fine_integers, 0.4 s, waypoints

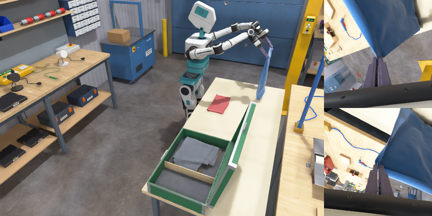R 711 -112 457, 69 0 -72, -23 95 -21, 4. L 713 135 457, 69 -1 -72, -68 31 -66, 4. Base. Camera 842 -2290 1319, -40 72 -57, 89 46 -4
71142,-11203,45681,-3741,23492,-1454,398,71286,13492,45651,-14427,19942,-5871,366,0,0,0

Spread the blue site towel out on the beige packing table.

68026,-11216,42746,-4296,24257,-1492,0,68167,13511,42739,-14894,20595,-5365,0,0,-2,3
